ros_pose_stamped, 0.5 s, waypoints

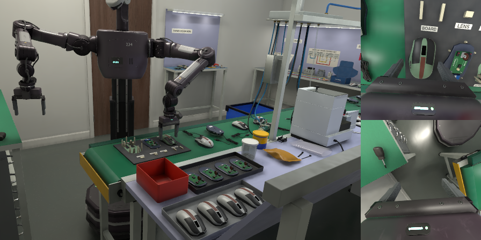R 373 -456 192, 0 0 -100, 0 100 0, 110. L 357 240 38, 0 0 -100, 37 -93 0, 92. Base. Camera 1830 -71 642, -92 23 -32, 23 97 6
right_pose: {position: {x: 0.3731, y: -0.4555, z: 0.1922}, orientation: {x: 0.000, y: -1.000, z: -0.001, w: 0.001}}
right_gripper: {position: 0.1100}
left_pose: {position: {x: 0.3575, y: 0.2401, z: 0.0381}, orientation: {x: 0.982, y: 0.189, z: 0.001, w: 0.000}}
left_gripper: {position: 0.0915}
base: {forward: 0.0000, left: 0.0000, turn_left: 0.000}

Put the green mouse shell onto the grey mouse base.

right_pose: {position: {x: 0.3733, y: -0.4558, z: 0.1920}, orientation: {x: 0.000, y: -1.000, z: 0.000, w: 0.000}}
left_pose: {position: {x: 0.3570, y: 0.2405, z: 0.0228}, orientation: {x: 0.982, y: 0.191, z: 0.001, w: 0.001}}
base: {forward: 0.0000, left: -0.0005, turn_left: -0.001}
